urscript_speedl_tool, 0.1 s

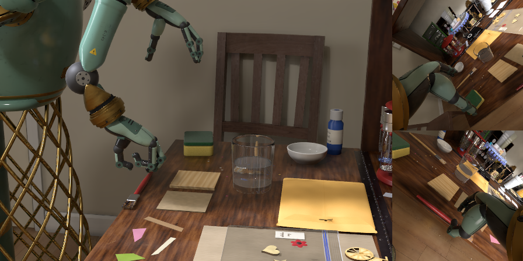R -105 358 1012, -5 99 16, 98 7 -17, 13, tips 14 22 90, 14 58 91, 5 37 63. L -48 175 1193, 0 100 0, -98 0 18, 81, tips 13 10 103, 18 -89 104, 3 -89 105. Camera 397, 0 27 96, 100 0 0

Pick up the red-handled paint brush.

speedl(in_tool([-0.007, 0.007, 0.081, 0.00, 0.00, 0.00]), a=5) # right
rq_move(215) # right
set_thumb([0.000, 0.000, 0.000]) # right
set_index([0.000, 0.000, 0.000]) # right
set_middle([0.000, 0.000, 0.000]) # right
speedl(in_tool([0.000, 0.000, 0.000, 0.00, 0.00, 0.00]), a=5) # left
rq_move(0) # left
set_thumb([0.000, 0.000, 0.000]) # left
set_index([0.000, 0.000, 0.000]) # left
set_middle([0.000, 0.000, 0.000]) # left
